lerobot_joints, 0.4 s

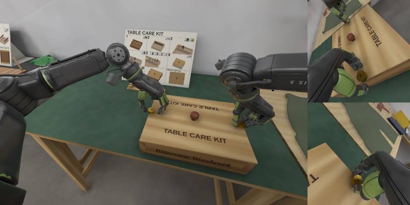R joints 126 28 -119 104 -87 102 -43, 468 -202 88, 0 -1 -100, 30 -95 1, 17, tips 11 26 124, 24 56 125, 5 61 126, -10 43 56, -22 42 51. L joints 95 45 -82 96 116 -69 -35, 466 108 85, 1 -2 -100, -8 100 -2, 42, tips 16 -18 125, 24 -74 125, 6 -76 125, -10 -41 66, -21 -40 59. Torso joints 235. Base. Camera 104 19 416, 76 18 -62, 22 -97 0
{"right_j1.pos": 125.7, "right_j2.pos": 27.9, "right_j3.pos": -119.1, "right_j4.pos": 103.7, "right_j5.pos": -86.5, "right_j6.pos": 101.7, "right_j7.pos": -42.8, "right_grip.pos": 18, "right_thumb_x.pos": 10.7, "right_thumb_y.pos": 26.1, "right_thumb_z.pos": 123.9, "right_index_x.pos": 23.6, "right_index_y.pos": 55.6, "right_index_z.pos": 125.0, "right_middle_x.pos": 5.2, "right_middle_y.pos": 61.2, "right_middle_z.pos": 126.3, "right_ring_x.pos": -10.0, "right_ring_y.pos": 43.4, "right_ring_z.pos": 55.7, "right_little_x.pos": -22.0, "right_little_y.pos": 42.2, "right_little_z.pos": 50.9, "left_j1.pos": 95.5, "left_j2.pos": 45.1, "left_j3.pos": -81.9, "left_j4.pos": 96.2, "left_j5.pos": 116.0, "left_j6.pos": -69.2, "left_j7.pos": -35.2, "left_grip.pos": 44, "left_thumb_x.pos": 15.6, "left_thumb_y.pos": -18.4, "left_thumb_z.pos": 124.9, "left_index_x.pos": 23.6, "left_index_y.pos": -74.5, "left_index_z.pos": 125.0, "left_middle_x.pos": 6.2, "left_middle_y.pos": -76.2, "left_middle_z.pos": 125.1, "left_ring_x.pos": -9.7, "left_ring_y.pos": -40.6, "left_ring_z.pos": 66.2, "left_little_x.pos": -21.0, "left_little_y.pos": -39.6, "left_little_z.pos": 59.3, "t1.pos": 235.5, "forward.pos": 0.0, "left.pos": 0.0, "turn_left.pos": 0.0}

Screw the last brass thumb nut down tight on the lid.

{"right_j1.pos": 125.7, "right_j2.pos": 27.9, "right_j3.pos": -119.1, "right_j4.pos": 103.5, "right_j5.pos": -86.4, "right_j6.pos": 101.8, "right_j7.pos": -42.7, "right_grip.pos": 27, "right_thumb_x.pos": 8.7, "right_thumb_y.pos": 19.9, "right_thumb_z.pos": 123.3, "right_index_x.pos": 24.3, "right_index_y.pos": 61.0, "right_index_z.pos": 125.2, "right_middle_x.pos": 10.7, "right_middle_y.pos": 66.3, "right_middle_z.pos": 125.7, "right_ring_x.pos": -10.2, "right_ring_y.pos": 43.6, "right_ring_z.pos": 55.6, "right_little_x.pos": -21.3, "right_little_y.pos": 41.4, "right_little_z.pos": 51.6, "left_j1.pos": 95.2, "left_j2.pos": 44.9, "left_j3.pos": -82.7, "left_j4.pos": 96.4, "left_j5.pos": 115.2, "left_j6.pos": -69.4, "left_j7.pos": -35.1, "left_grip.pos": 46, "left_thumb_x.pos": 15.5, "left_thumb_y.pos": -18.5, "left_thumb_z.pos": 124.9, "left_index_x.pos": 23.7, "left_index_y.pos": -79.6, "left_index_z.pos": 125.9, "left_middle_x.pos": 6.3, "left_middle_y.pos": -75.4, "left_middle_z.pos": 125.9, "left_ring_x.pos": -9.7, "left_ring_y.pos": -40.8, "left_ring_z.pos": 65.7, "left_little_x.pos": -20.7, "left_little_y.pos": -39.5, "left_little_z.pos": 59.3, "t1.pos": 235.2, "forward.pos": 0.0, "left.pos": 0.0, "turn_left.pos": 0.0}
